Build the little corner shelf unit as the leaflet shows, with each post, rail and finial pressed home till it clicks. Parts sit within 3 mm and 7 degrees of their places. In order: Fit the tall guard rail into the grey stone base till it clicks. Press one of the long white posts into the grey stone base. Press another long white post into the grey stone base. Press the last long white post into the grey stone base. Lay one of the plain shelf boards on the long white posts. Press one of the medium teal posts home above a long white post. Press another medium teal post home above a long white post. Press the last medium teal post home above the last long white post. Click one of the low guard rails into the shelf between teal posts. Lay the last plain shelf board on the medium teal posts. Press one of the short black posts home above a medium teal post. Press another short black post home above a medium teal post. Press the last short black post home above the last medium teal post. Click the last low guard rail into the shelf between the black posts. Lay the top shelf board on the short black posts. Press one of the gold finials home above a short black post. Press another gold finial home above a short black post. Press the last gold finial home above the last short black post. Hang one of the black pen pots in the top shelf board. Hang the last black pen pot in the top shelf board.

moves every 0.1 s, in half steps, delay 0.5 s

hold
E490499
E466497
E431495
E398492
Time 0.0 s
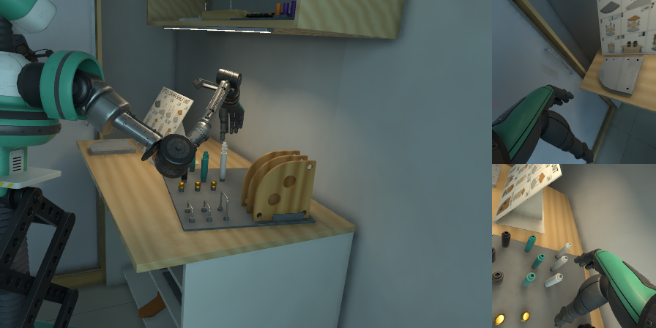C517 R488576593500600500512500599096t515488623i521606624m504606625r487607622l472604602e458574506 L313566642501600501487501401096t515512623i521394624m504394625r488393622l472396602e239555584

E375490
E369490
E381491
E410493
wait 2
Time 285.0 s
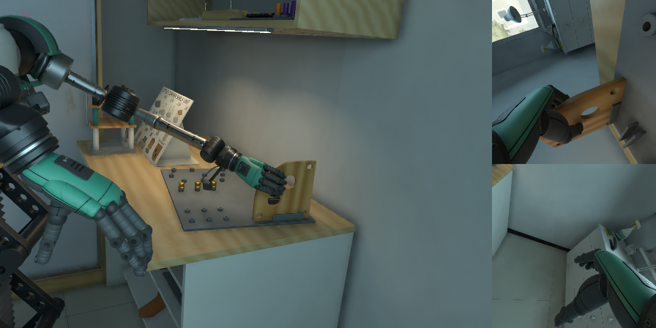C517 R457566362500600500599500511096t515488623i521606624m504606625r487607622l472604602e362559372 L530599523588540527470501595009t515465625i521441625m504441626r488441622l472439609e407553564

Lt504465482m500508496r501506497l501502499
Ll501503499
hold
hold
L499486498503504500500
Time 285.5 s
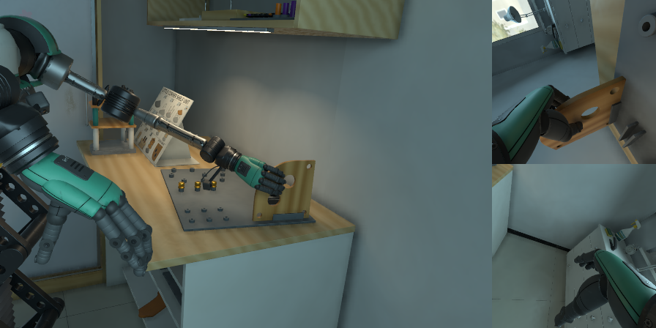C517 R457566362500600500599500511096t515488623i521606624m504606625r487607622l472604602e362559372 L530599523588540527470501595003t515463624i521444625m504444625r487445622l472445610e407553564

L500470500507508502500
L498456501511510504500
L497454503512512505500
L489454502510510505500
L483454499507508505500t502468483i498520491m501508496r500504498
L470456487
L462452481
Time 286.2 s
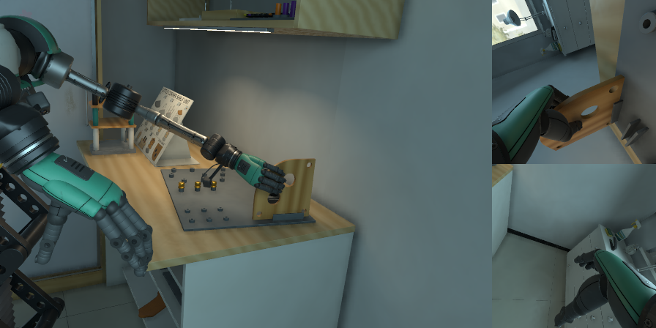C517 R457566362500600500599500511096t515488623i521606624m504606625r487607622l472604602e362559372 L530595523588539526474496596003t516462624i521444625m504444625r488446622l472446609e409546567

L463458482
L474466488502500499500
L488482492
L496494495t499467483l501501500
hold
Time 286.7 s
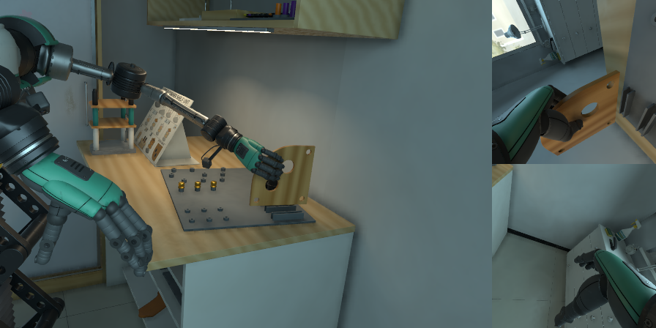C517 R457566362500600500599500511096t515488623i521606624m504606625r487607622l472604602e362559372 L526584521589541522481489598003t518462624i525443625m504445625r487447621l473448609e408537576

hold
Lt498467483i494521490l501501499
B499502500
B496508501
B491517502
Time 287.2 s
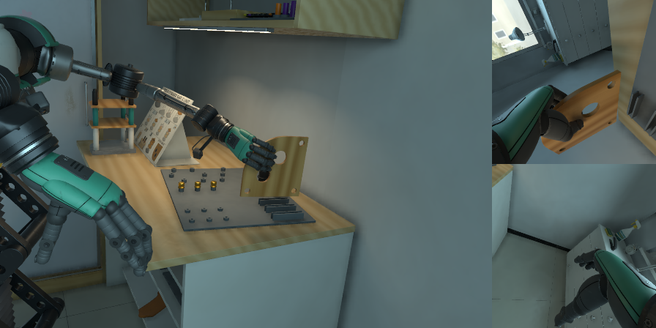C517 R457566362500600500599500511096t515488623i521606624m504606625r487607622l472604602e362559372 L521579519589540523480489597003t519462624i525444625m504445625r487447621l473448609e407537579

B486526504
B482534505
B478541506
B476546506
Lt497468483m500507497r501505498l502500500 B474549506
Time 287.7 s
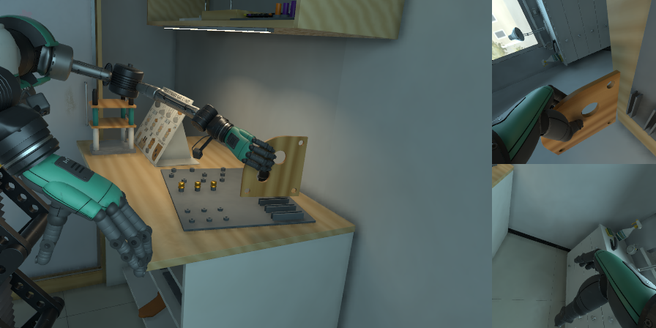C517 R456567364500600500599500511096t515488623i521606624m504606625r487607622l472604602e360559375 L520579521589540523480488597003t518462624i524443625m504445625r487447621l474448608e404537582

B474550506
B474549507
B475547507
Li496522489l499500500 B477543506
B481537504
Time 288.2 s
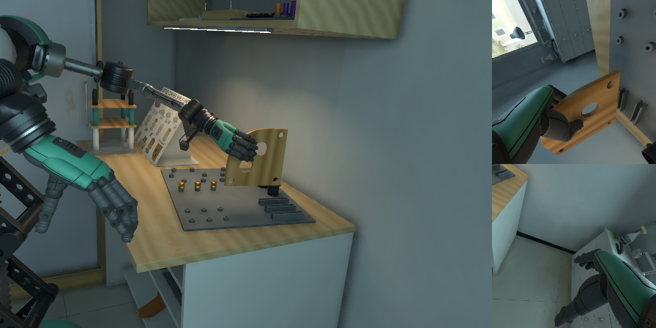C517 R445566387500600500599500513096t515488623i521606624m504606625r487607622l472604602e350559395 L506579545588540525478489597003t518462624i524443625m504445625r487447621l474448609e390537603

B485528504
Li500521491l498500500 B490519503
B495510502
hold
hold
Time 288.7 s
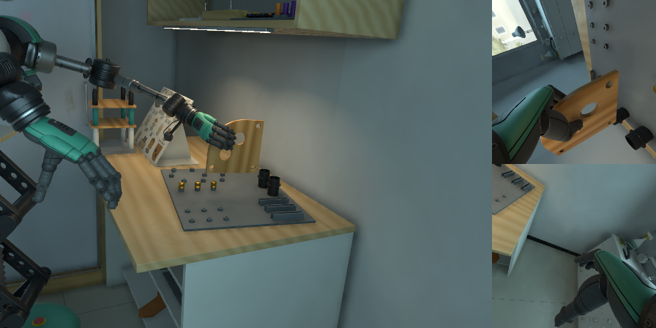C517 R432566411500600499599500515096t515488623i521606624m504606625r487607622l472604602e337559416 L490579570588540526476489597003t516461624i520443625m504445625r488447621l475447609e373537625

Lt499470484m501508496
hold
hold
hold
hold
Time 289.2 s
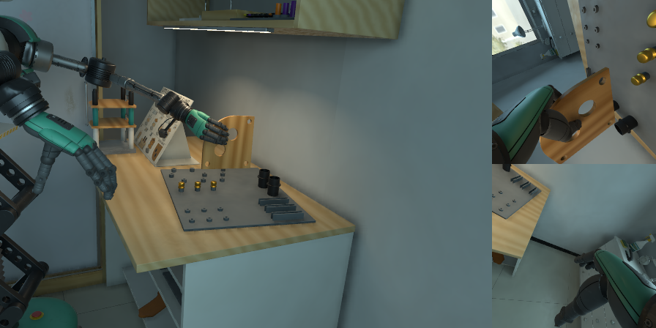C517 R430566416500600500599500516096t515488623i521606624m504606625r487607622l472604602e335559421 L487579575588540527476489596002t515460623i516442625m504445625r488448621l473447609e369537630

hold
Le496514498
Lt498470485i503522490e492532496
L499500498e488546492
Le487552487
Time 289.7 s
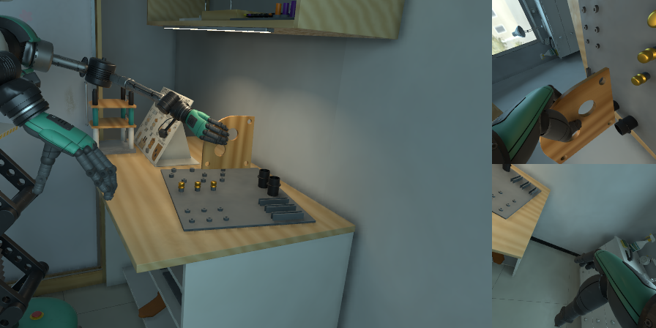C517 R430566416500600500599500516096t515488623i521606624m504606625r487607622l472604602e335559421 L486579576588540527476489596002t515461623i516442625m504445625r488448621l473447609e369537630

Le485554484
L500498500502500499500e484556480
L499498498t499467483m500507497l501501500e484556474
Le485556468
L499498498e486554463
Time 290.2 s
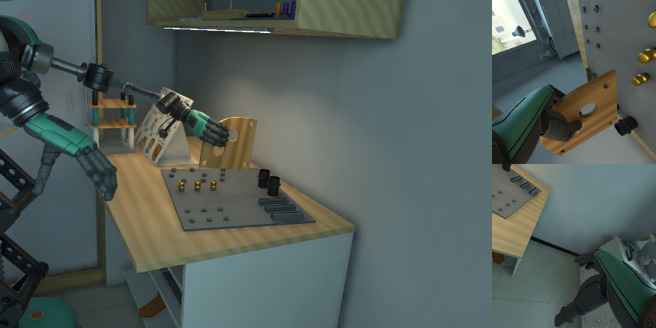C517 R430566416500600500599500516096t515488623i521606624m504606625r487607622l472604602e335559421 L487579575588540527476489596003t514462624i525444625m505445625r488446622l472447609e367545628

L499498498t500467483l502502499e485552456
L500496497500500497500e486548450
Le486546444
Le488542440
Lt501467483i495520490m500506497l500501500e489536435
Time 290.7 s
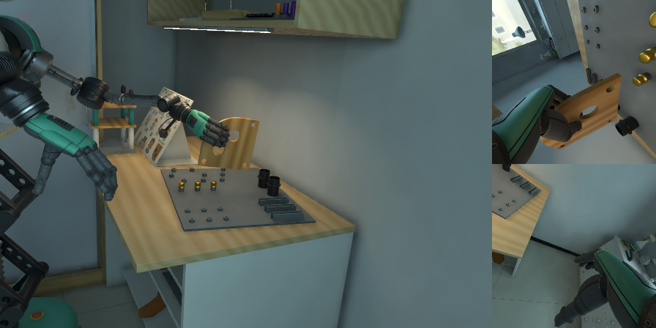C517 R430566416500600500599500516096t515488623i521606624m504606625r487607622l472604602e335559421 L487579575587540527476489596003t514463624i525445625m505445625r487446622l473446609e364558622

Le493524449
hold
Lt502468484i499520491m500507497
hold
hold
